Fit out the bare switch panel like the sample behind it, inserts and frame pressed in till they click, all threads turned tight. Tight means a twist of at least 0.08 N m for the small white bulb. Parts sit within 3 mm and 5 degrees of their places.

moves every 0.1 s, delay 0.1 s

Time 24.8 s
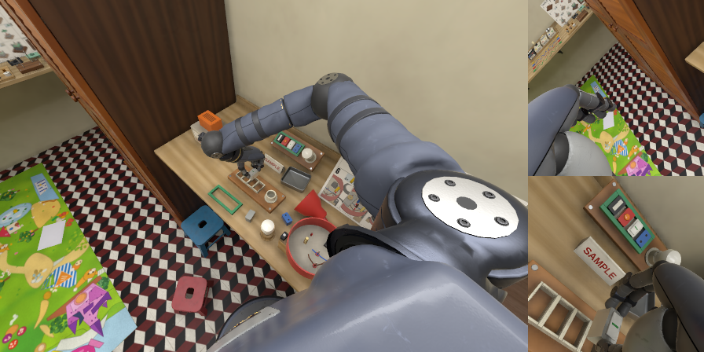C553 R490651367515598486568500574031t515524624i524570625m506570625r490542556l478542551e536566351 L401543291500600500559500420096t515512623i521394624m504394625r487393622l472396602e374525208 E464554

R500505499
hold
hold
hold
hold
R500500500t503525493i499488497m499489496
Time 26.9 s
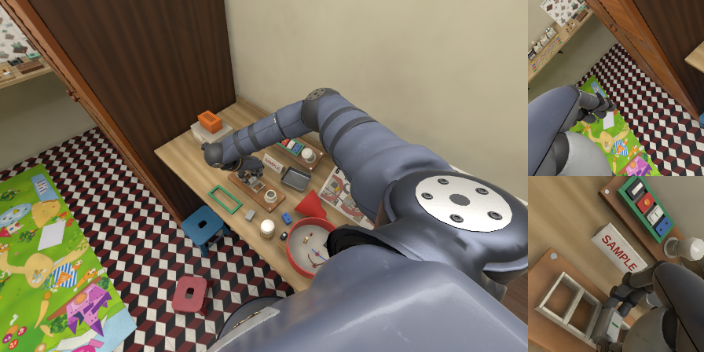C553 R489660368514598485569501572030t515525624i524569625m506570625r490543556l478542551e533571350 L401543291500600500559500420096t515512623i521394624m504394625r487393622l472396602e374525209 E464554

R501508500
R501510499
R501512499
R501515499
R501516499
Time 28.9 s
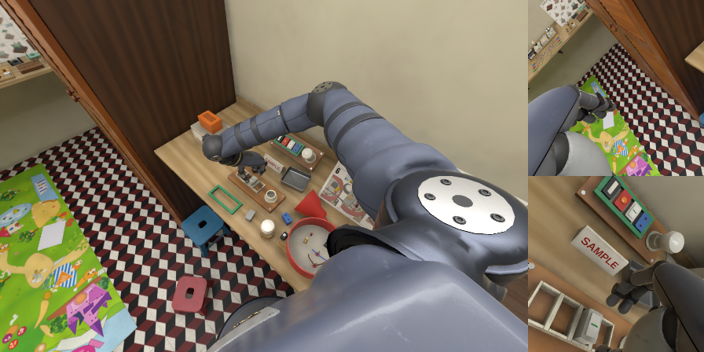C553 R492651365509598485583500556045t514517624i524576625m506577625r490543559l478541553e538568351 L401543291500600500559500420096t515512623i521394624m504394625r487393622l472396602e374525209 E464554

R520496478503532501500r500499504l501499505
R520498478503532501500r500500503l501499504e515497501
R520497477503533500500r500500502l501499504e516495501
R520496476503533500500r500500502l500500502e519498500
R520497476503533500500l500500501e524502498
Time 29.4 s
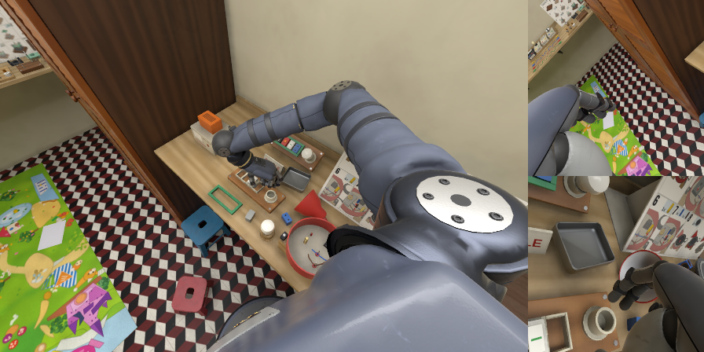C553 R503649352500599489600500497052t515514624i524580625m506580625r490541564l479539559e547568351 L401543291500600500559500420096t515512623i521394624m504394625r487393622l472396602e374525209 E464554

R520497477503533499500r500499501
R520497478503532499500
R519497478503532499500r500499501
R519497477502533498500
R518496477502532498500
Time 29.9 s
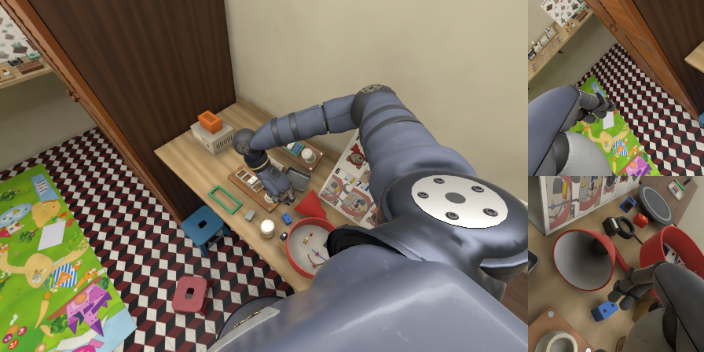C553 R514648340497600497579500439052t515513624i524580625m506580625r490540566l479539559e563569348 L401543291500600500559500420096t515512623i521394624m504394625r487393622l472396602e374526209 E464554

R517497479502530498500
R514498483501524498500
R511498488501518498500
R505499494500510499500
R501500498
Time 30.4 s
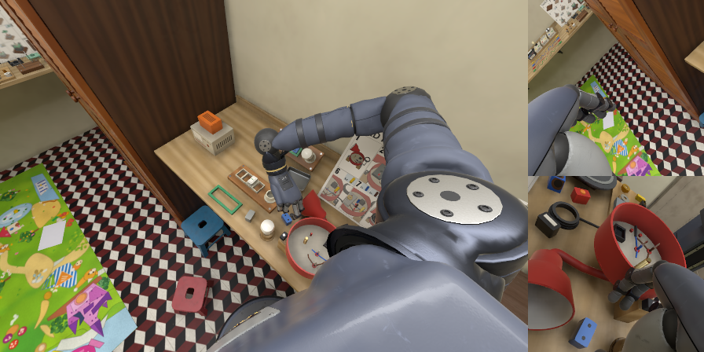C553 R520646332500600500549500413052t515513624i524580625m506580625r490540566l479539559e575567345 L401543291500600500559500420096t515512623i521394624m504394625r487393622l472396602e374526209 E464554

hold
hold
R500509499t500503500i500497500m500498500
R500520498501499500500t501505500i499498500
R500526498t500502500
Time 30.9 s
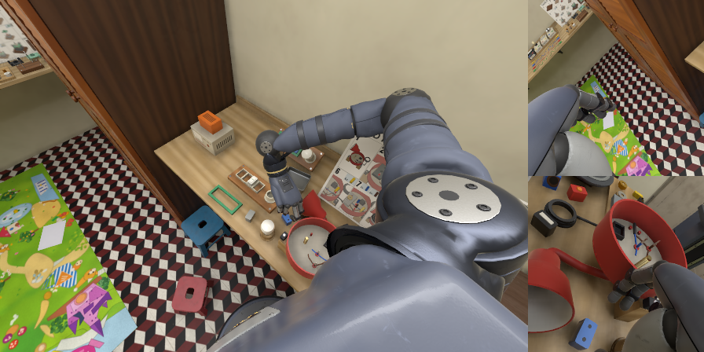C553 R520651332500600500549500413048t515516624i524578625m506579625r490540566l479539559e574569345 L401543291500600500559500420096t515512623i521394624m504394625r487393622l472396602e374526209 E464554

R500528500t500505500i500497500m500498500
R500527500t500499500i500499500m501499500
R500524500t500502500i500497500m501497500
R500517500t500504500i500496500m500496500e494505501
R500510500t500504500
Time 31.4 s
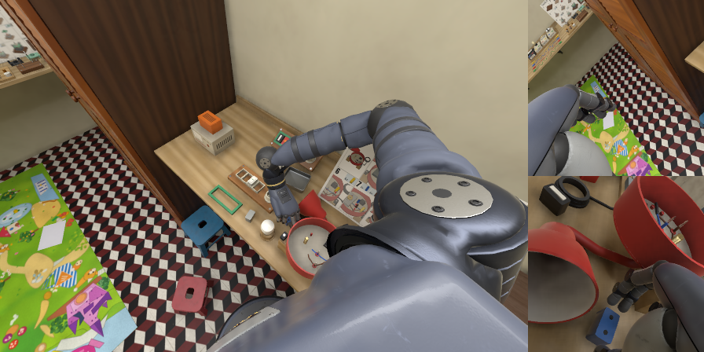C553 R520664331500600500550500413041t515519624i524575625m507575625r490540566l479539559e570575345 L401543291500600500559500420096t515512623i521394624m504394625r487393622l472396602e374525209 E464554

Rt500504500i500496500m500496500
Rt500503500i500496500m500496500
Rt500503500
Rt500499500i500501500m500501500
R500500500t500506499i500499500m500498500r500500499l500500499
Rt501513497i499495499m500495498r500500497l500500498
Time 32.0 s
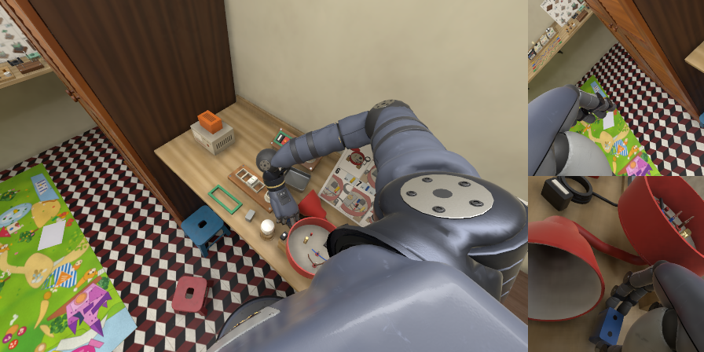C553 R520665331500600500550500413034t515522624i524571625m506572625r490540566l479539559e569575345 L401543291500600500559500420096t515512623i521394624m504394625r487393622l472396602e374525209 E464554

Rt501517496i499492499m500492498l501500497
Rr500500497
R500498500500501500500i499491499m499491498r500500497l501501497
R499489502500504500500i499491498r500500497
R496477505500510500500r500500497l500500498
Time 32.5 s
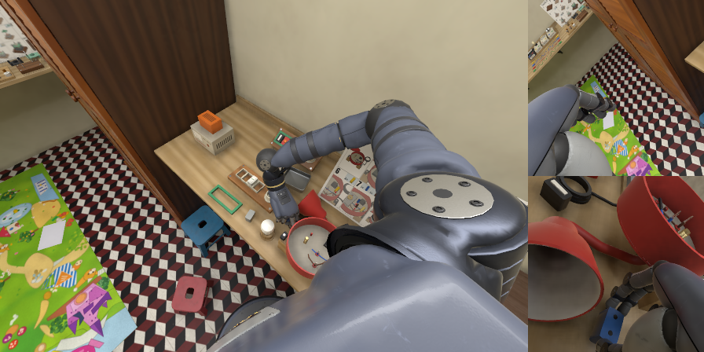C553 R520663332500600500547500412031t515524624i523570626m506570625r490540561l479540555e570574345 L401543291500600500559500420096t515512623i521394624m504394625r487393622l472396602e374525209 E464554

R491467511500520500500r500501497l500500498
R486463518500529500500
R479468526500534500500
R473476533500536500500t501516496i500492498r499501498l500501498
R470488537500536500500
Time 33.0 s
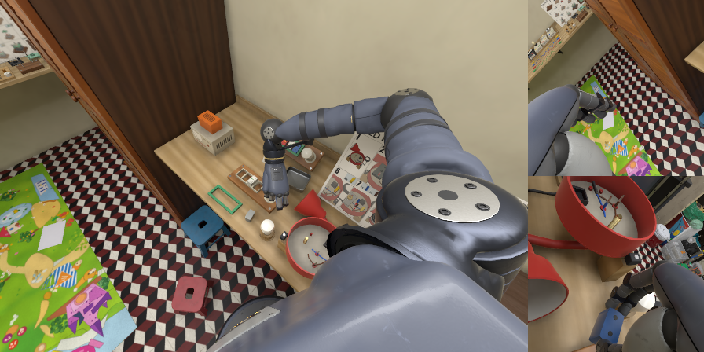C553 R512647342500600500502500400031t515524624i523570625m506570625r490541558l479540553e575568345 L401543291500600500559500420096t515512623i521394624m504394625r487393622l472396602e374525209 E464554

R468500538500535501500
R470512537500535501500r500502499l500501499
R474521532501533500500
R483525521501525500500e490509501
R491523511501516500500
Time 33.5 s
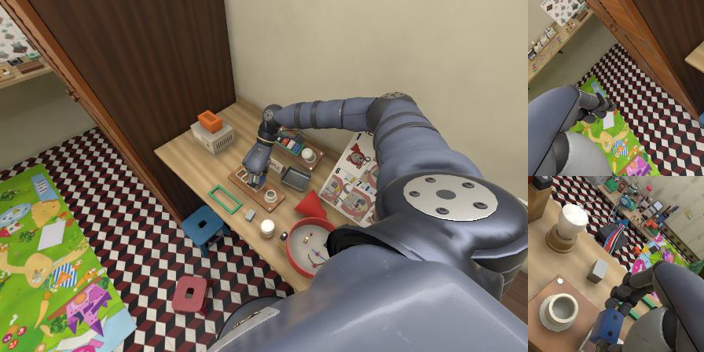C553 R496652361501600500439500421031t515524624i524570625m506570625r490543556l478542551e569572346 L401543291500600500559500420096t515512623i521394624m504394625r487393622l472396602e374525208 E464554

R497515503501508500500
hold
hold
hold
Rt502520495i499490498m500491497
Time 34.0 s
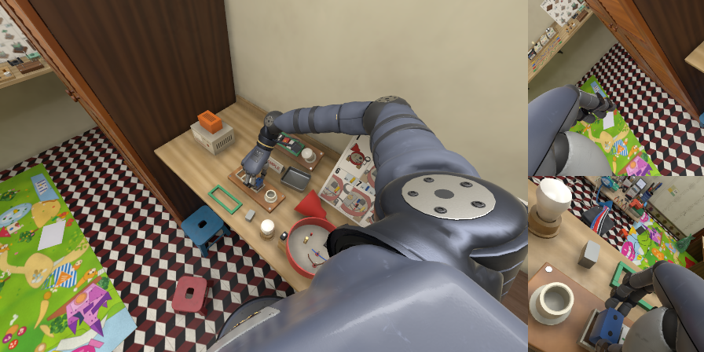C553 R495656362501600500433501425031t515524624i524570625m506570625r490543556l478542551e568573346 L401543291500600500559500420096t515512623i521394624m504394625r487393622l472396602e374525209 E464554

R500501500499502501500t503531489i498485495m500485494l500500501
R500502499499504501500t503534487i498483494m500483493
R501504499t503535486i498482494m499482493
R500505499i498482495l501500500
R500505500t504535487
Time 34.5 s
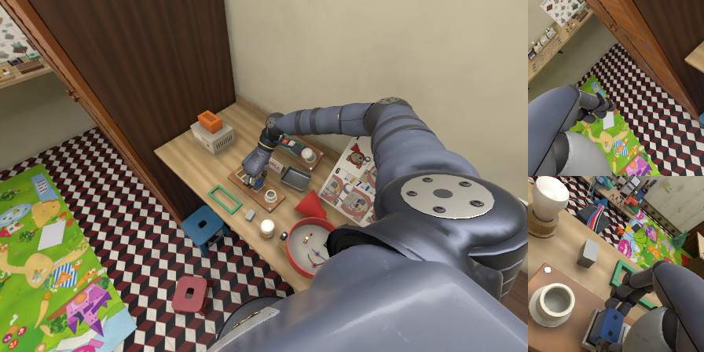C553 R495658362500600499431499428030t515525624i524569625m506570625r490543556l478542551e569574345 L401543291500600500559500420096t515512623i521394624m504394625r487393622l472396602e374525209 E464554

R500505500
R499506500
R499506500
R500506499
R500506499
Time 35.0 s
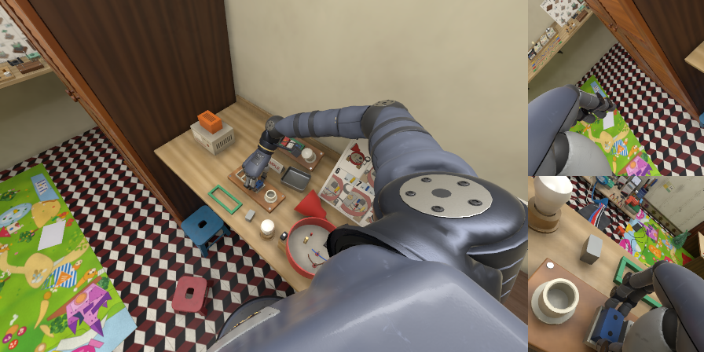C553 R495660362500600499431499428030t515524624i524569625m506569625r490543556l478542551e568575345 L401543291500600500559500420096t515512623i521394624m504394625r487393622l472396602e374525209 E464554

R500508500
R500510500
R500513500
R500515499
R500517499499500499500
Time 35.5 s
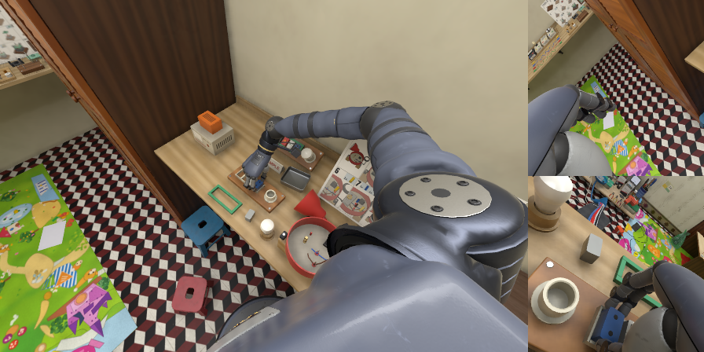C553 R495661363499600500431499428030t515524624i524569625m506569624r490543556l478542551e567576346 L401543291500600500559500420096t515512623i521394624m504394625r487393622l472396602e373526210 E464554

R501519500
R499502503500500500500
hold
R498503502
hold
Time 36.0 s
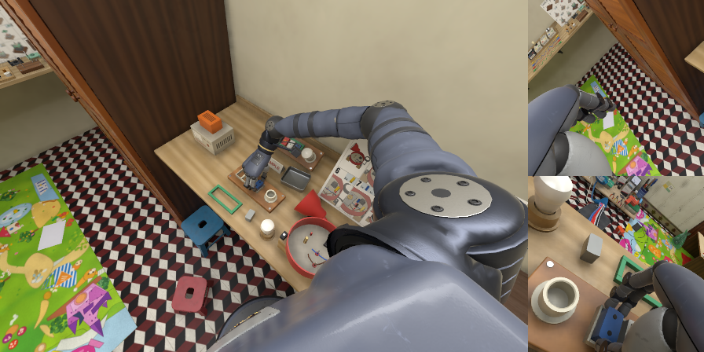C553 R495660362500600499431499428030t516524624i524569625m506569625r490543556l478542551e567576345 L401543291500600500559500420096t515512623i521394624m504394625r487393622l472396602e374525209 E464554

hold
hold
R498502502t502528491i498487496m500487495
R498501502t500510498i499495499m500496499
R498500502t500499500i500501500m500501500
R499498501t500498500i500502500m499502500
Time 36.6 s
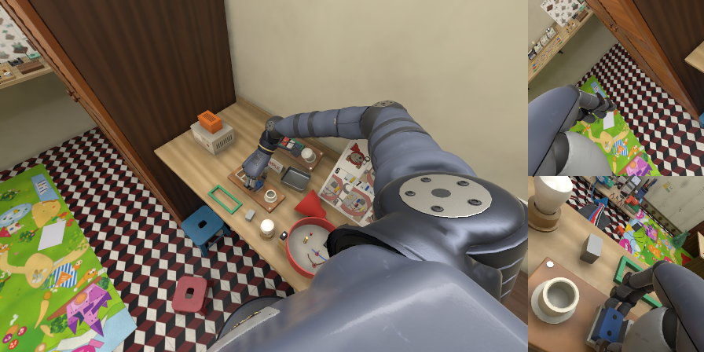C553 R495660362499600500431499428032t516523624i524570625m507570625r490543556l478542551e567576345 L401543291500600500559500420096t515512623i521394624m504394625r487393622l472396602e374525209 E464554

R501488500t500497500i500503500m499503500
R505475497t499497500i500504500m500504500
R516465487499497499500t499494500i500506500m500506500r500498503l500499501
R528461477498494498500t499496500i500504500m500503500r500499503l501498505
R537462471498493498500t499494500i499505500m500505500r500498506l500499504
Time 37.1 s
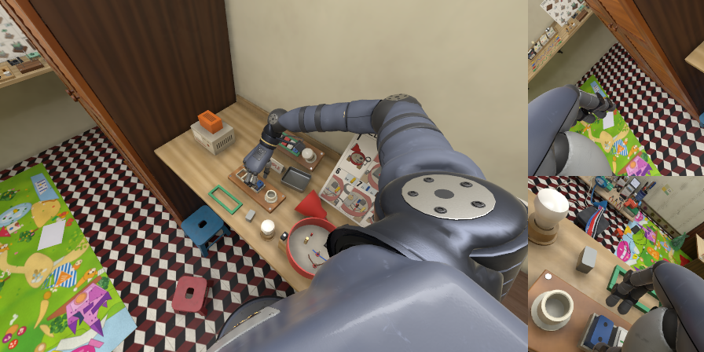C553 R500648358500600499433499426044t516517624i524576625m506576625r490542558l478541552e578568343 L401543291500600500559500420096t515512623i521394624m504394625r487393622l472396602e374525208 E464554

R542466468498493498500r500499504l500499503 L501500500
R544471466498492498500t500498500l500500502
R545476464497492497500i500501500r500500502
R547483463497493497500r500500502l501500502
R549490461498493497500r500500502
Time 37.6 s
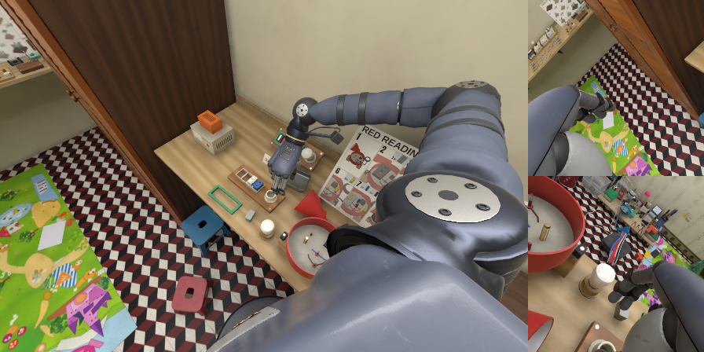C553 R523632340504600496444500417052t515513624i523580625m506580625r490541563l478540557e600556331 L401543291500600500559500420096t515512623i521394624m504394625r487393622l472396602e374525209 E464554

R549496460498492497500r500500502l500500502 L500500499
R549499461498492497500
R550500461498493497500r500499501
R550500461498493497500l501499501e523477463
R549500461498492497500r500500501e520478462
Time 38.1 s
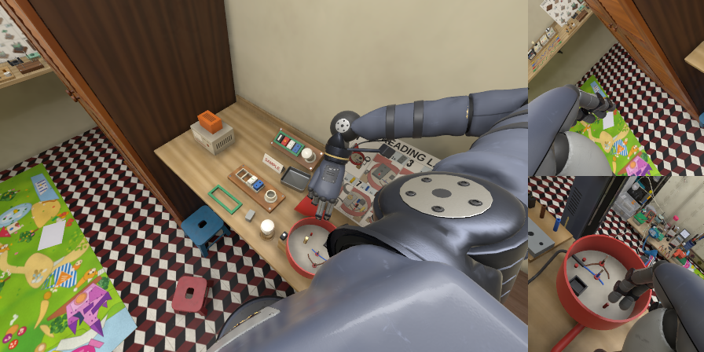C553 R551630319510599495456500410052t515513624i523580625m506580625r490540566l478540559e615543311 L401543291500600500559500420096t515512623i521394624m504394625r487393622l472396602e374525209 E464554

R548501461498492497500e516476463
R548506461498493497500e511477466
R545514464499493497500
R535530472499493497500
R523542482499493497500
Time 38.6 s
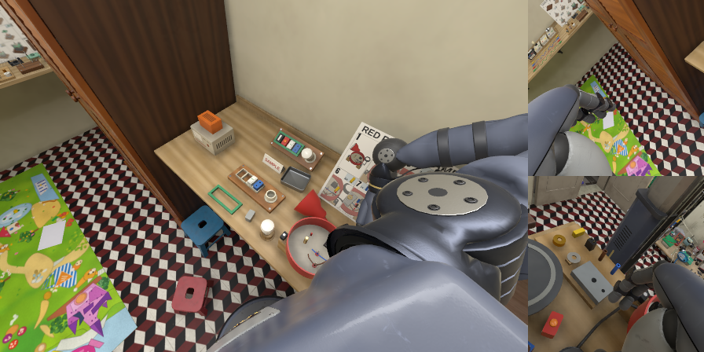C553 R577635299516599495469500405052t515513624i523580625m506580625r490540566l479539560e620534299 L401543291500600500559500420096t515512623i521394624m504394625r487393622l472396602e374525209 E464554

R511541492499494498500
R503532498499496498500
R500517500
R500505499
hold
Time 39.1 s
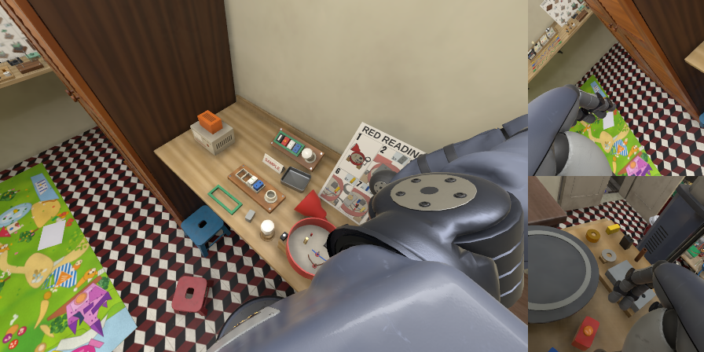C553 R581651295519598495476499403052t515513624i523580625m506580625r490540566l479539560e616541308 L401543291500600500559500420096t515512623i521394624m504394625r487393622l472396602e374525208 E464554

hold
R502509499t500503500i500497500m500497500
R505519498t500505500i500498500m500498500r500500499l500500499
R506525497500499500500t500502500i500498500m500498500r500500499l500501500
R506527498t500504500i500498500m500498500l500500499
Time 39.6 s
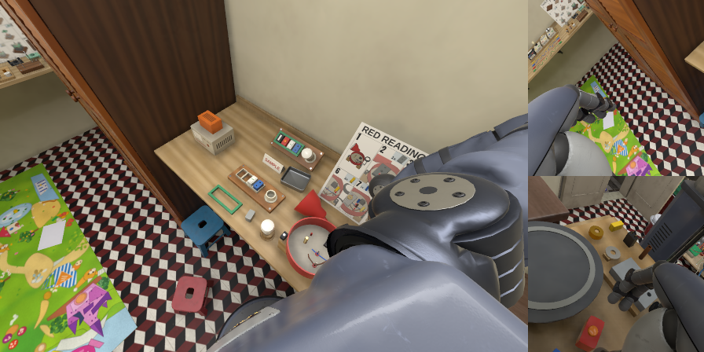C553 R583657294519598495476500403047t515517624i523578625m506578625r490540566l479539559e614545313 L401543291500600500559500420096t515512623i521394624m504394625r487393622l472396602e374525209 E464554

R504520499i500497500m500497500r500500501l500500501
R502511499t500504500i500495500m500496500
Rt500504500i500495500m500496500
Rt499504500i500495500m500496500
R500500500t499504500i500496500m500496500l500500499
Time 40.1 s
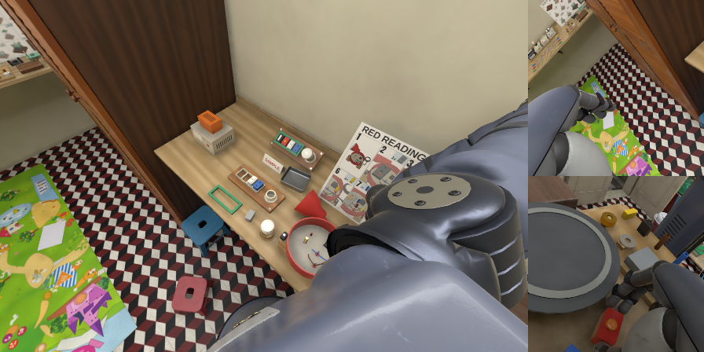C553 R584665293519598495477500403036t516521624i523572625m506573625r490540567l479539560e612548317 L401543291500600500559500420096t515512623i521394624m504394625r487393622l472396602e374525209 E464554

Rt500504500i500495500m500496500
Rt500501500i500499500m501500500
Rt501508498i500497499m500498499r500500498
Rt501515496i499494498m500495498r500500497l501500497
Rt502518496i499492498m500492498r500500497
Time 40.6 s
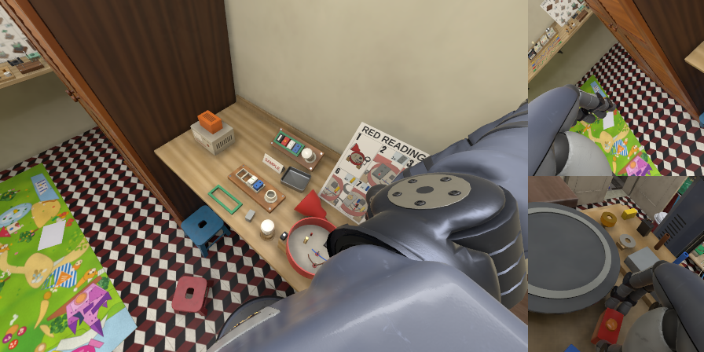C553 R584665294519598495477500403032t515524624i524571625m506571625r490540565l479539558e612548317 L401543291500600500559500420096t515512623i521394624m504394625r487393622l472396602e374525209 E464554

R500498500t501516496r500500497
R500487500500501500500i499491498r500500497l501501497
R500473500500502500500m499492497r500500497
R500457500500503500500r500500497l500500498e517472465
R498446500500505500500r500500497l500500498
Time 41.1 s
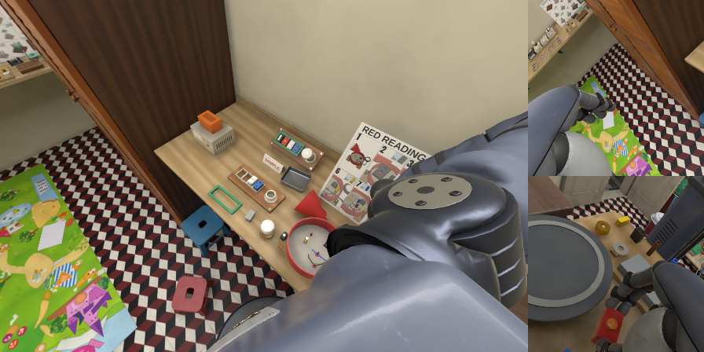C553 R584653294519598495474500403031t515524624i524570625m506570625r490540560l479540554e617540308 L401543291500600500559500420096t515512623i521394624m504394625r487393622l472396602e374525208 E464554

R491443507500506500500
R483447517500505500500
R472463530500505500500t502516496r500501498l500501499
R462480540500506500500
R456492546499506500500
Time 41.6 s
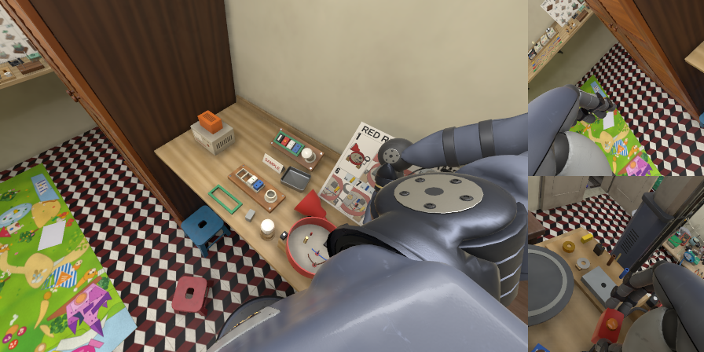C553 R572630306518598494464501407031t515524624i524570625m506570625r491541557l479541552e619534300 L401543291500600500559500420096t515512623i521394624m504394625r487393622l472396602e374525209 E464554

R455498547499506500500t501516496r499501499l500501499
R454500546500506500500
R454500545501506500500
R455500544501506500500r500502499
R455500544500506500500
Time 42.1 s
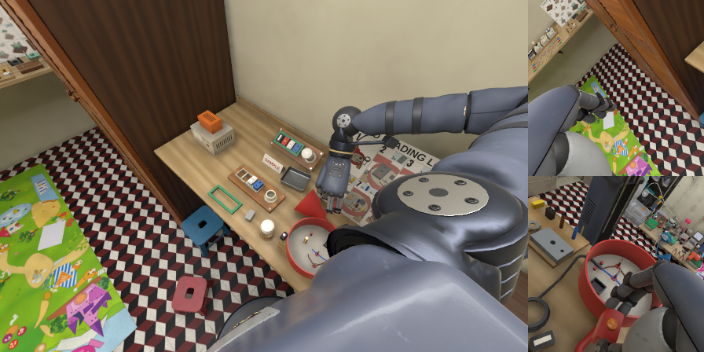C553 R547629331518598491454500411031t515524624i524570625m506570625r490542556l478542551e608550323 L401543291500600500559500420096t515512623i521394624m504394625r487393622l472396602e374525209 E464554

R452500541500506500500e465522536
R449500537501505500500e461519534
R445502530501505500500e459516531
R443506524501506500500
R445513524501506500500
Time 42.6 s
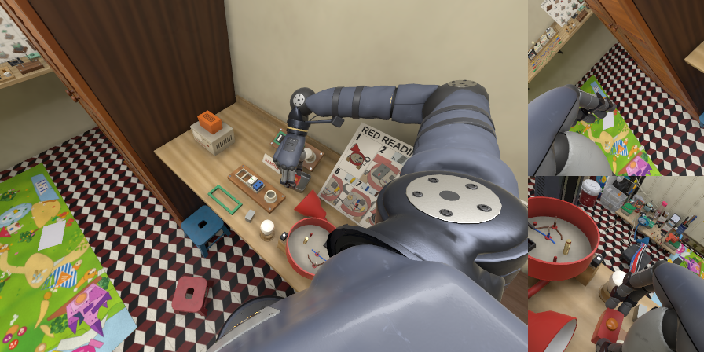C553 R518631349517598488444500417031t515524624i524570625m506570625r490543556l478542551e586562341 L401543291500600500559500420096t515512623i521394624m504394625r487393622l472396602e374526208 E464554

R449521528501506501500
R453528532501506501500
R457531534501505500500
R459533533501505500500
R463533530501505501500
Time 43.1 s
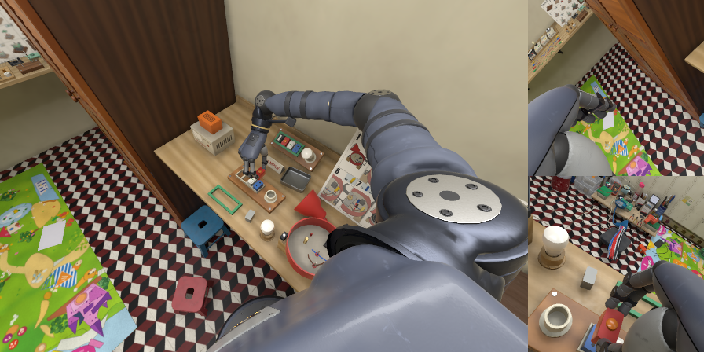C553 R492645366515598486436500424031t515524624i524570625m506570625r490543556l478542551e556573349 L401543291500600500559500420096t515512623i521394624m504394625r487393622l472396602e374525208 E464554

R474530521501504501500
R485525512
R495515506501501500500
hold
hold
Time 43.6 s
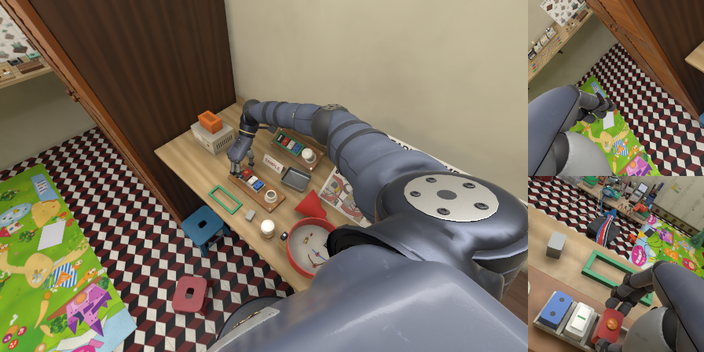C553 R484655373514598486432499426031t515524624i524570625m506570625r490543556l478542551e540579347 L401543291500600500559500420096t515512623i521394624m504394625r487393622l472396602e374525209 E464554

R501500500501500500500
hold
Rt501520494i499489497m500491497
R500502500t502531489i498483496m500485495r500500501
R500505500500501500500t503535487i498482495m500483494
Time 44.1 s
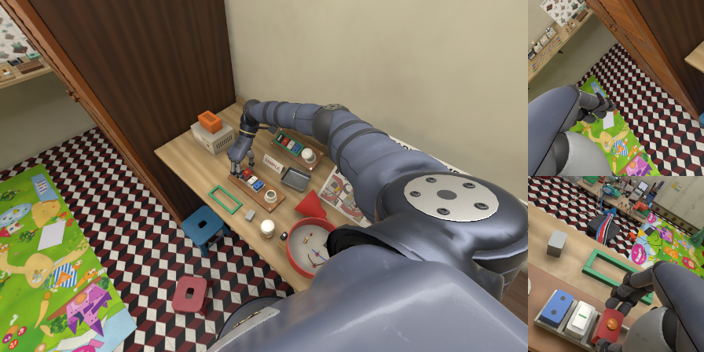C553 R484656373514598487432500426030t515525624i524570625m506570625r490543556l478542551e540579347 L401543291500600500559500420096t515512623i521394624m504394625r487393622l472396602e374526209 E464554

R500506499i498481495
R500505499t504535486r500500499
R500505500
R500506500
R500507500
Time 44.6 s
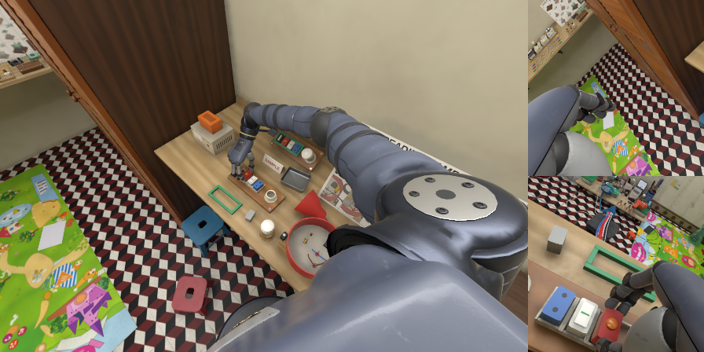C553 R484659373514598486432500427030t515525624i524570626m507570625r490543556l478542551e539581347 L401543291500600500559500420096t515512623i521394624m504394625r487393622l472396602e374526209 E464554

R500506500
R500505500
R500506500
R500508500
R500511500
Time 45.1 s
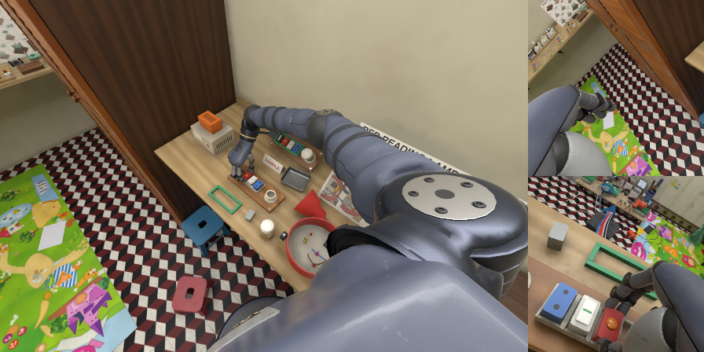C553 R484660373514598486431500427030t515525624i524570625m507570625r490543556l478542551e537582347 L401543291500600500559500420096t515512623i521394624m504394625r487393622l472396602e373526209 E464554

R500513500
R501515500
R501516500
R501518500
R499502503500500500500
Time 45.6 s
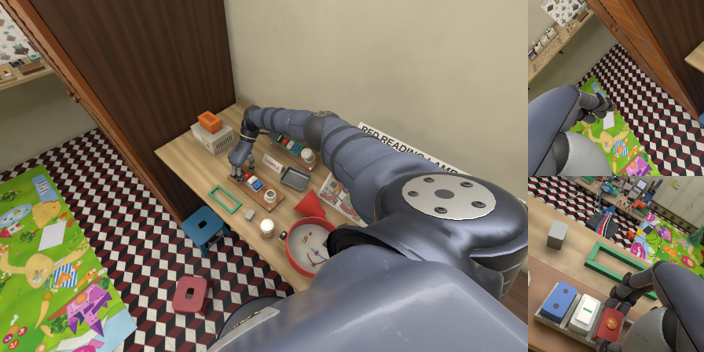C553 R483661374513598486432499427030t516524624i524569625m508569624r490543556l478542551e535583347 L401543291500600500559500420096t515512623i521394624m504394625r487393622l472396602e373526210 E464554

hold
hold
hold
hold
hold
